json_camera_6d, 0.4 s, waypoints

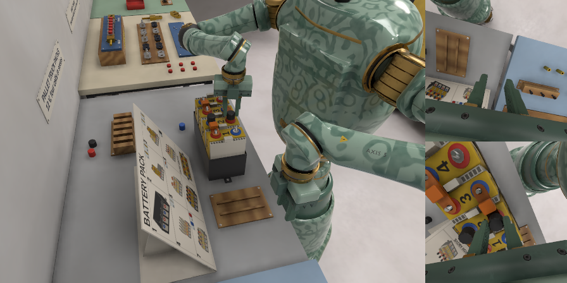R 58 -95 948, -1 73 68, 100 3 -2, 26. L 163 147 664, -1 74 68, 24 66 -71, 32. Base. Camera 772, 1 -74 -68
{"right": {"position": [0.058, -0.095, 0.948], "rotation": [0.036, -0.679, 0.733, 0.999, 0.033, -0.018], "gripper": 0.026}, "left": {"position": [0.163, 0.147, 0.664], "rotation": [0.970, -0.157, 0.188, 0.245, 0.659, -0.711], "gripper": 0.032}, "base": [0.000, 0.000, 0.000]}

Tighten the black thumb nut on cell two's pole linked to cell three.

{"right": {"position": [0.058, -0.095, 0.948], "rotation": [-0.492, -0.595, 0.636, 0.871, -0.326, 0.368], "gripper": 0.041}, "left": {"position": [0.164, 0.147, 0.664], "rotation": [0.970, -0.157, 0.188, 0.245, 0.659, -0.712], "gripper": 0.032}, "base": [0.000, 0.000, 0.000]}
